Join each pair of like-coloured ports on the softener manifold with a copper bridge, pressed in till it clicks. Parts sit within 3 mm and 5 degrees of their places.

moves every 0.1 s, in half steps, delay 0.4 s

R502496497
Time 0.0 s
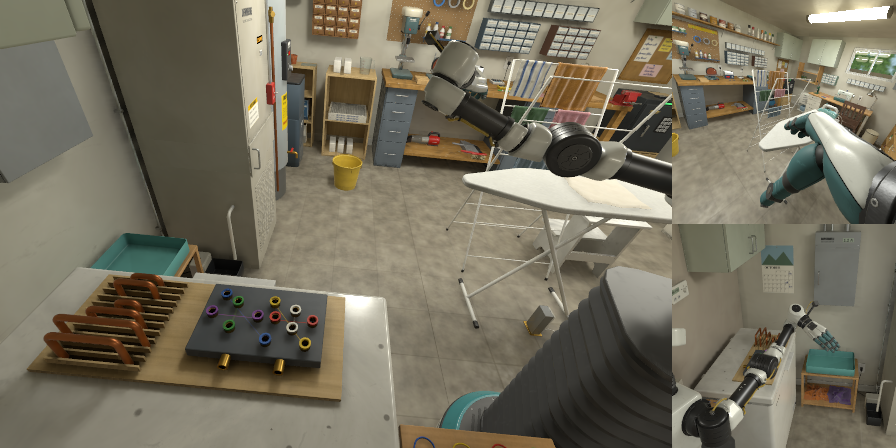C537 R587555475504580560584465542096t515488623i521606624m504606625r487607622l472604602e630559406

hold
Ri501500500r500489501l500498501
Ri502500500m501500500r500458494l502476507
Rm502500500r502436467l506446496
Rm502500500r503448447l507438468
Ri501500500r502476454l504461454
Rr501496475l501488464
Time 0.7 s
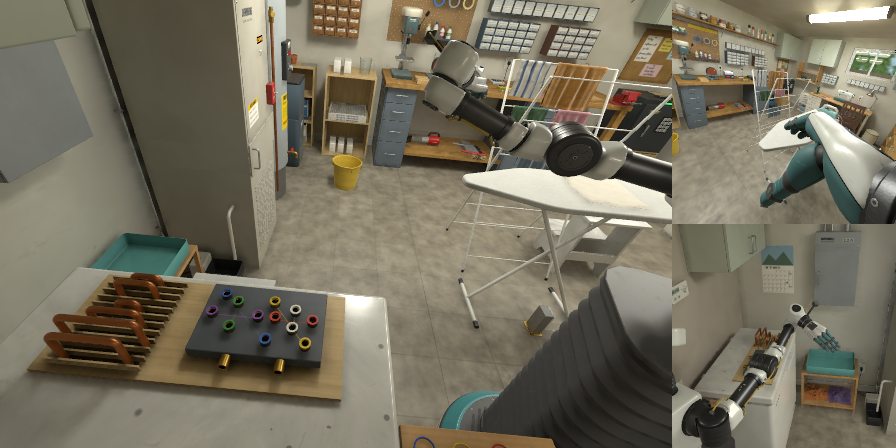C537 R587555475504580560584465542096t515488623i522605624m504606625r487600622l472603603e630559406

Rr500500493l500500483
Rt500501500i500499500m500499500r500500496l501500495
R505502493501494498500t500512501i500485501m500488500l501500496
R509510491502488497500i500485501r500500499l501500498
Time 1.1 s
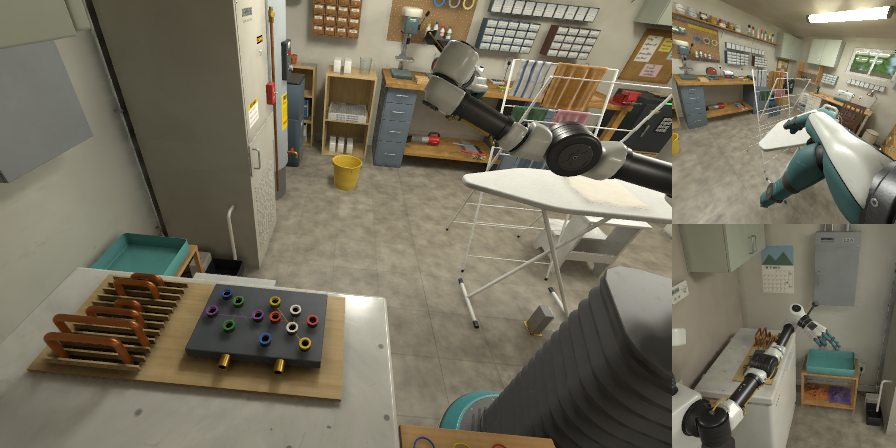C537 R587555475504580560584465542096t515488623i523605624m506606625r490540571l478538570e630559406

R513522489502478494500t500514501i500487500m500488500
R516526487501470491500t500512500i500489500m500488500
R519532487503466490500t500513500i500488500m500488500
R522534486503464490500t500513500i500488500m500488500
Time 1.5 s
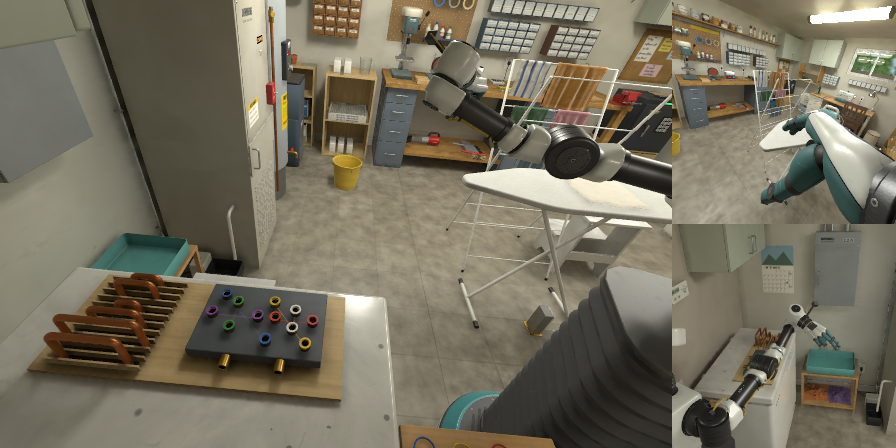C537 R587556474503580560583464544089t515494624i524597626m506600625r490540566l479539560e630560406

R523534485503464490500t500512500i500488500m500488500
R523534485503462490500t500510500i500488500m500488500
R522534486503462490500t500509500i500495500m500488500
R521536488503462490500t500508500i500495500m500495500
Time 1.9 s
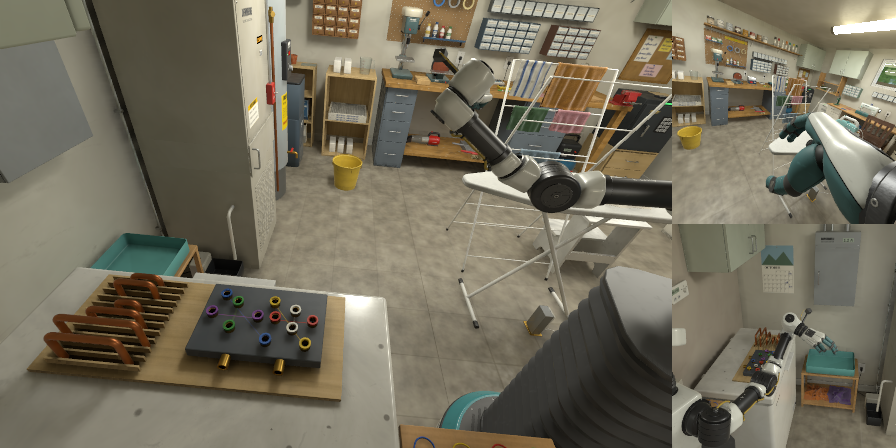C537 R590562473495579561570459558058t515510624i524581625m506585625r490540566l479539560e631581404

R521536488501462488500t500503500i500498500m500496500
R519536487501462488500t500499500i500499500m500499500
R520534485503462490500t501507498i500495499m500494498r500500499l500500499
R520534485503462490500t500501500i500499500m500499500r500501500l500501500
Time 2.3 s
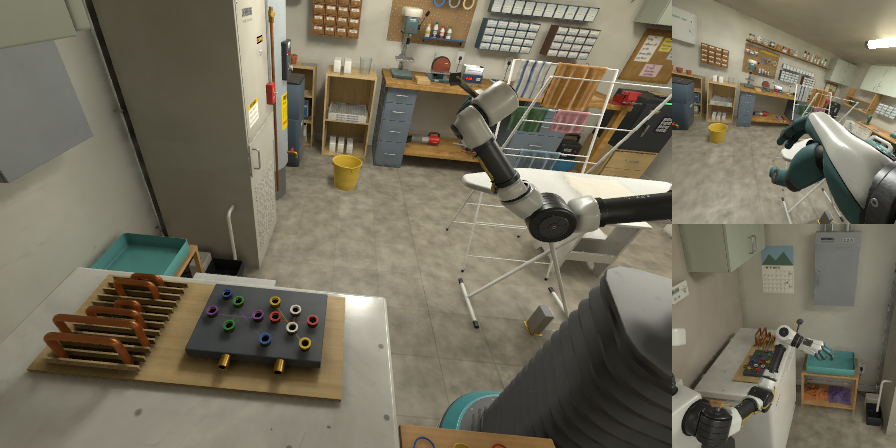C537 R594569471485579559550454574033t515522624i524570625m506571626r490540566l479539560e635599399

R521534488503464490500t500509498i500496499m500496499r500500499l500500499
R521534488503464490500t499498501i500502501m500502501r500500501l500500501
R521536488503462490500i500502500
R521534488503462490500t500496501
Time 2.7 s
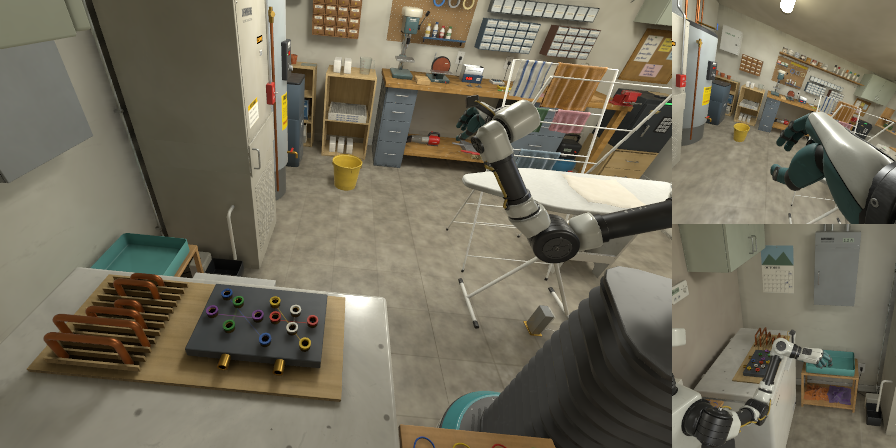C537 R597577468476580555526451583025t515526624i524566625m506567625r490540566l479539559e642612395

R521534488501462488500
R520534490501462488500
R520534490503462490500
R518534488503462490500
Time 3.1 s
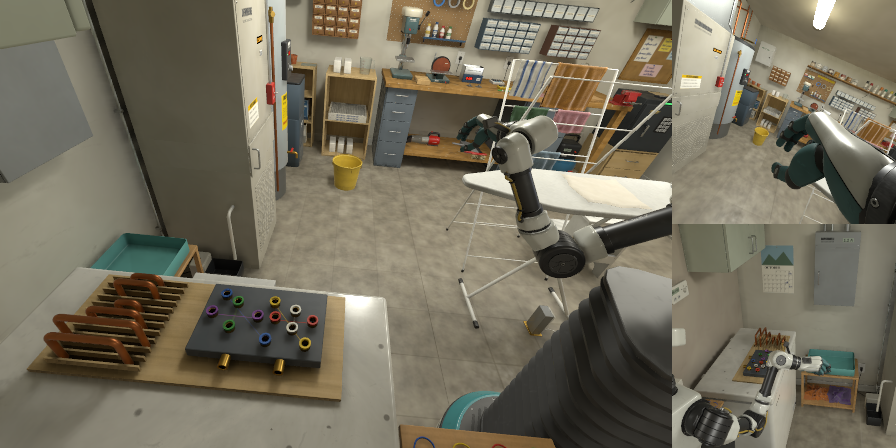C537 R600584466469581549500448586026t515527624i524567625m506567625r490540566l479539560e649622393

R519534487503462490500
R519534487501462488500
R521534488501462488500
R520534490503462490500
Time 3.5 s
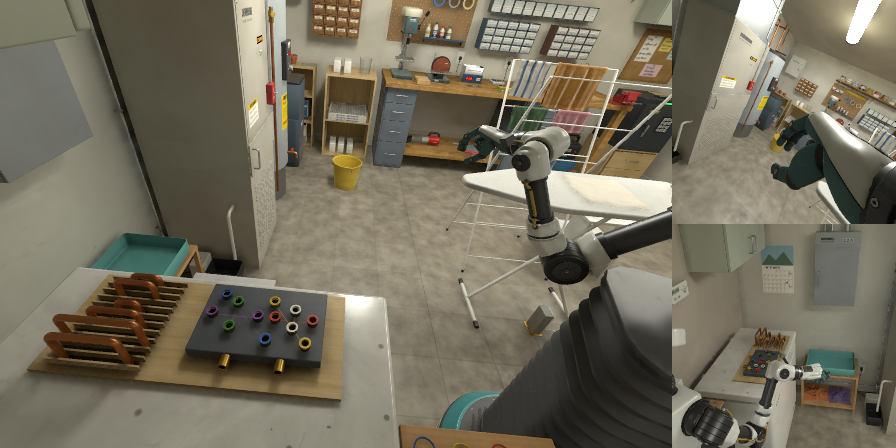C537 R604593464463584540471448581027t515526624i524568625m506568625r490540567l478539560e661632396

R520534490503462490500
R518534488503462490500
R516534487501462488500
R516534487500462490500
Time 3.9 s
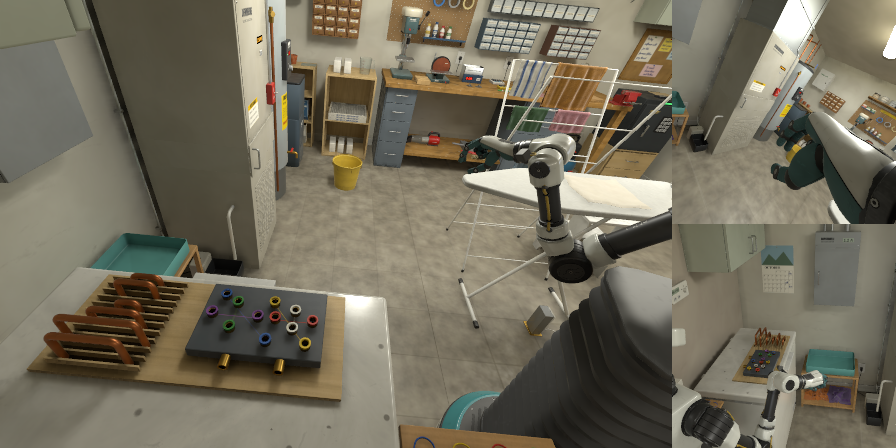C537 R607599462460586533451450571027t515526624i524568625m506568625r490540567l478539560e671636402

R516534487500462490500
R518534488500462490500
R516536487501462488500
R515534489503462490500
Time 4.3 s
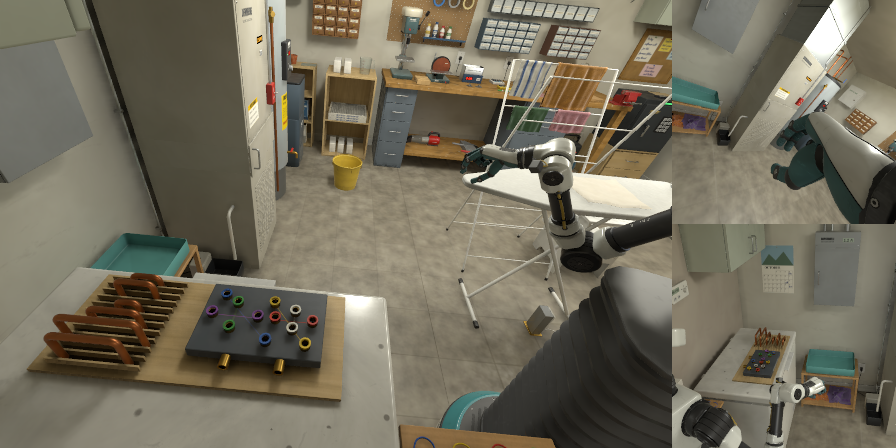C537 R611607460460588524431454555027t515526624i524568625m506568625r490540567l478539560e690638416

R511528488500468493500
R507520490499476494500
R503510492498486496500
hold
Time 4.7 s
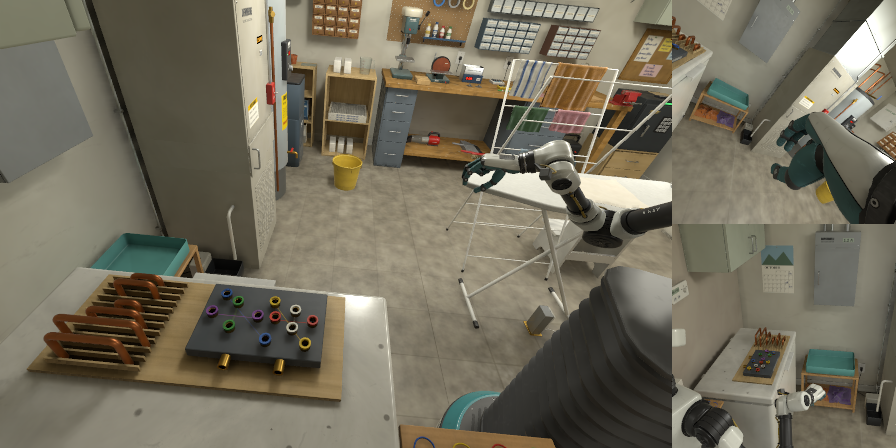C537 R615614458462591515416459535027t515526624i524568625m506568625r490540567l478539560e715629434

hold
R497500498
hold
hold
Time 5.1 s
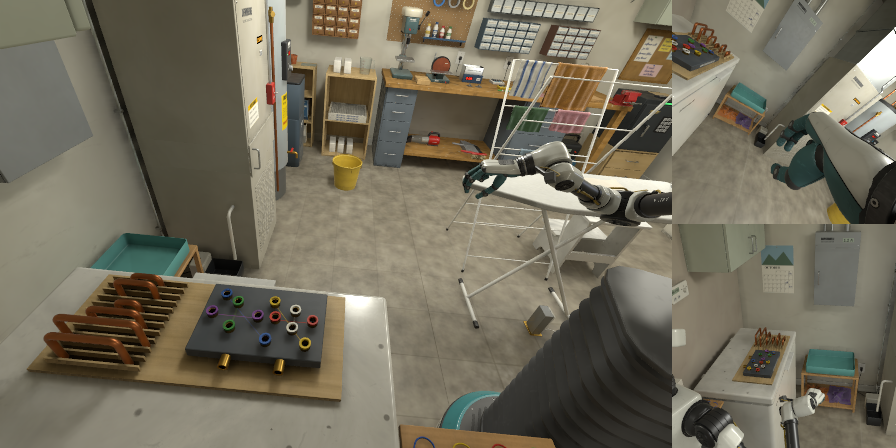C537 R617618457464593509410463522027t515526624i524568625m506568625r490540567l478539560e729616444

hold
hold
R497496498
R495494497
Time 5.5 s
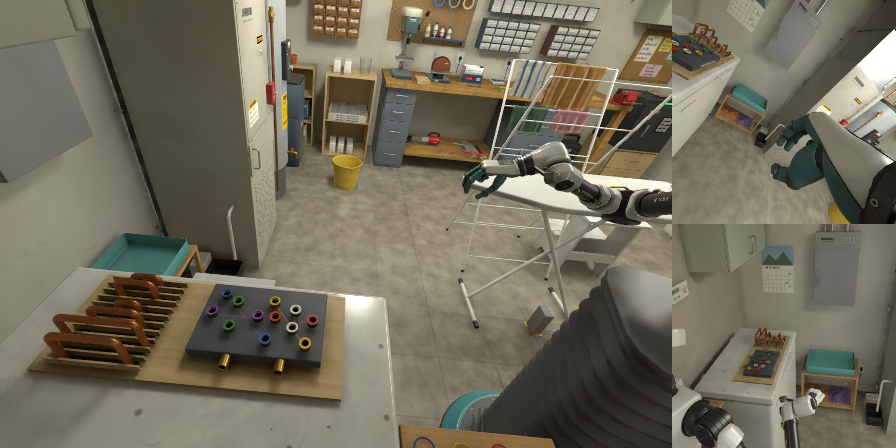C537 R616619457464593509410463522027t515526624i524568625m506568625r490540567l478539560e729616444

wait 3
B500499501
B501497503
B502494506
B504490509
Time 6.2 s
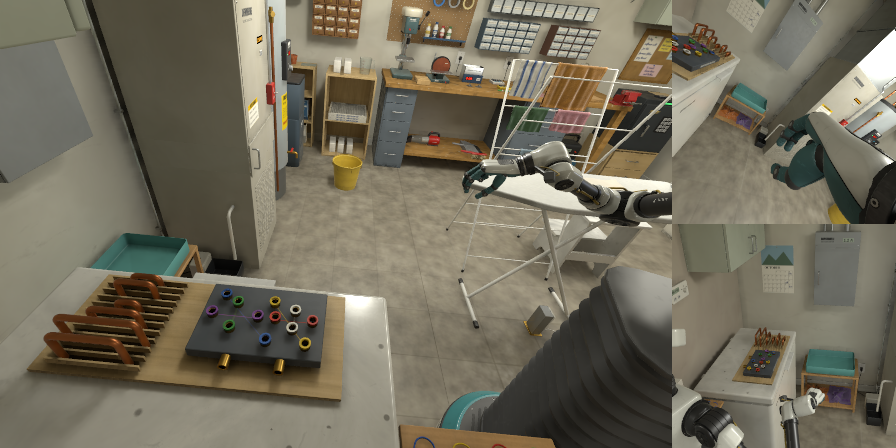C537 R616618457464593509410463522027t515526624i524568625m506568625r490540567l478539560e728616444

B505486512
B507482516
B508479519
B509476522
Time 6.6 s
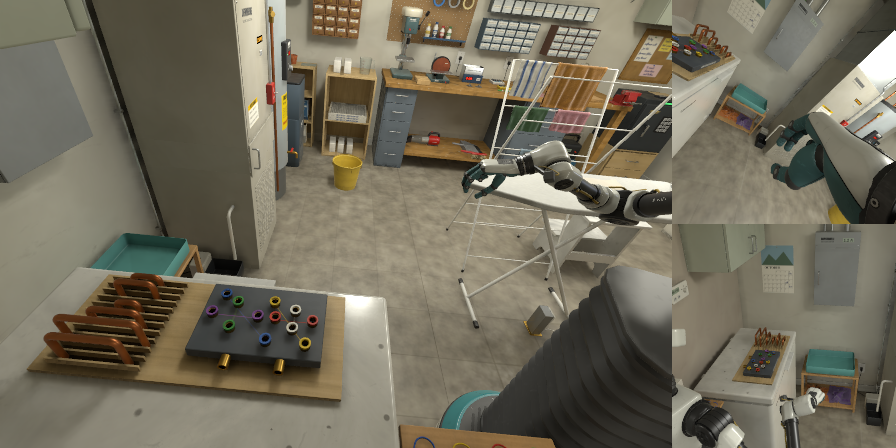C537 R615618457463593508410463521027t515526624i524568625m506568625r490540567l478539560e728616445

B510473525
B511469529
B513466532
B514463534
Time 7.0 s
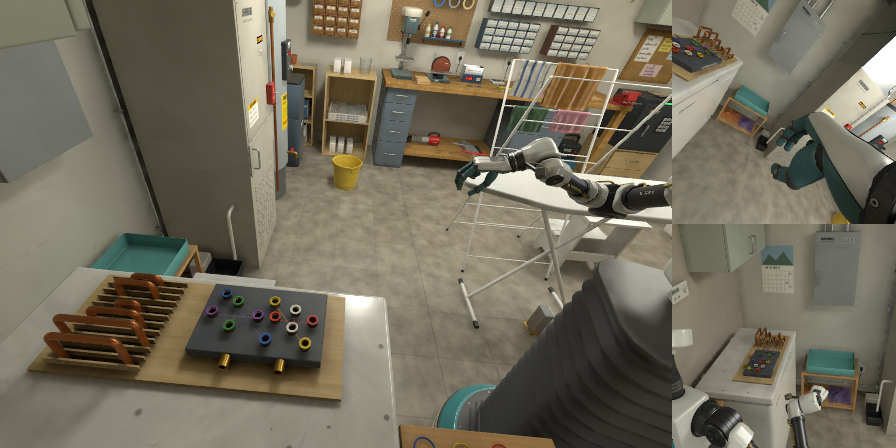C537 R611618461463593507409463518027t515526624i524568625m506568625r490540567l478539560e724616454

B515460537
B516457540
B518454542
B519451544
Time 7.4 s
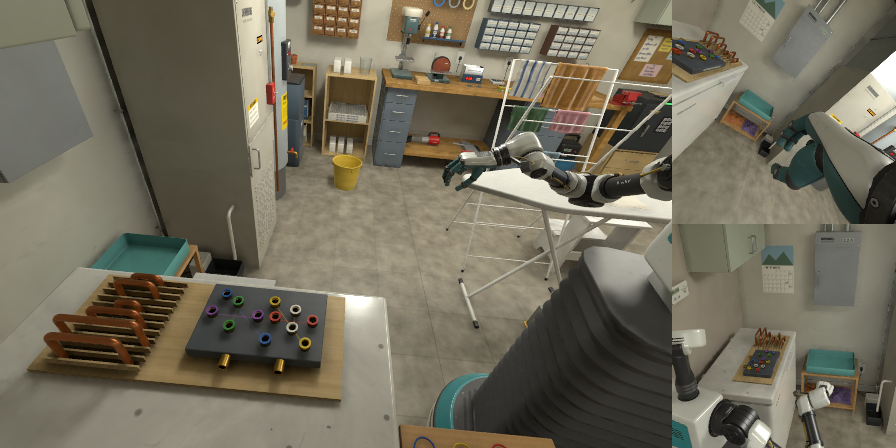C537 R602618467463593504408463510027t515526624i524568625m506568625r490540567l478539560e715616469

B520448548
B521447550
B523444552
B523443553
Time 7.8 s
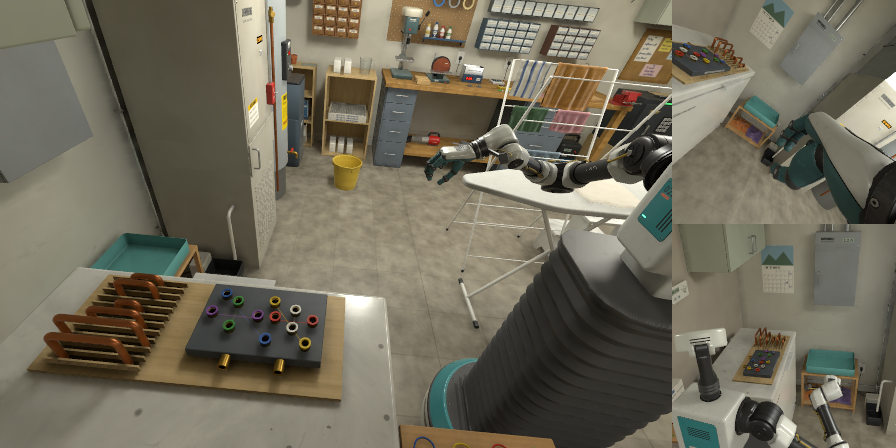C537 R589618475463593500407463500027t515526624i524568625m506568625r490540567l478539560e701616489

B524441555
R496498495502500501500 B525438558
B526436559
B526435560
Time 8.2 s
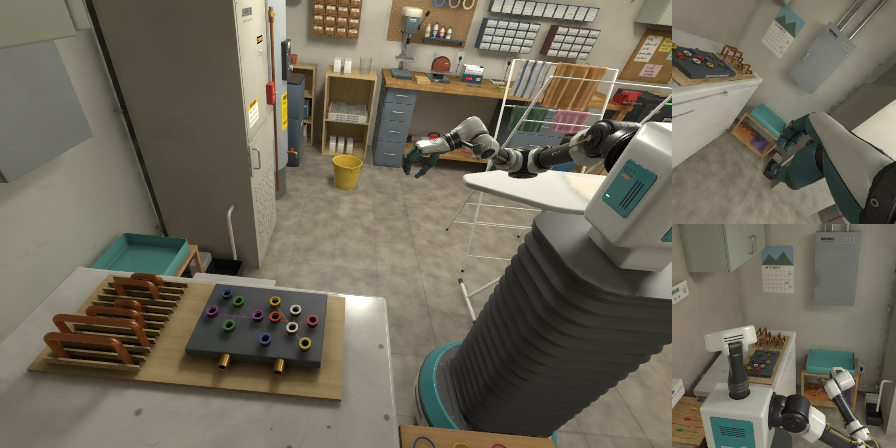C537 R571618482463593494408463487027t515526624i524568625m506568625r490540567l478539560e679616512

B527433562
B528432564
B529432564
B529431565
